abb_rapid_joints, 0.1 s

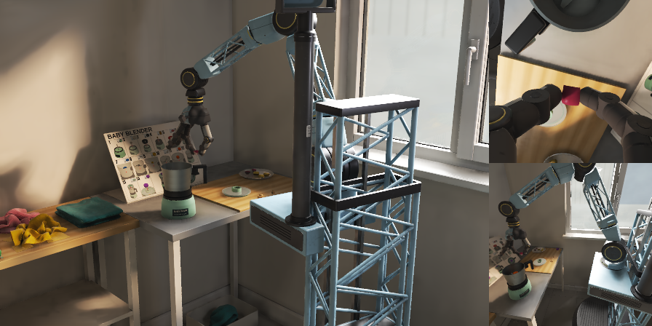R joints 10 24 34 104 -16 57 4, 653 180 231, 0 -1 -100, 89 45 0, 17, tips 0 -22 176, 30 115 165, 0 19 178, -30 119 162. Torso joints 440. Base. Camera -1301 1128 776, 83 -49 -27, -51 -86 0
MoveAbsJ [10.0,23.8,34.3,103.8,-16.1,57.5,4.0], vmax, fine, tool0;
g_MoveTo 17.4;
Set_thumb [0.0,-21.9,175.6];
Set_index [30.3,115.1,165.1];
Set_middle [0.0,18.8,177.9];
Set_ring [-30.3,118.7,162.0];
Set_torso [440.3];
Set_base [0.0,0.0,0.0];

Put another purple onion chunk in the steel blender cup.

MoveAbsJ [5.2,22.8,35.2,103.9,-15.7,58.3,8.4], vmax, fine, tool0;
g_MoveTo 13.3;
Set_thumb [0.0,-20.8,175.3];
Set_index [30.3,120.8,159.7];
Set_middle [0.0,16.8,177.7];
Set_ring [-30.3,119.2,161.6];
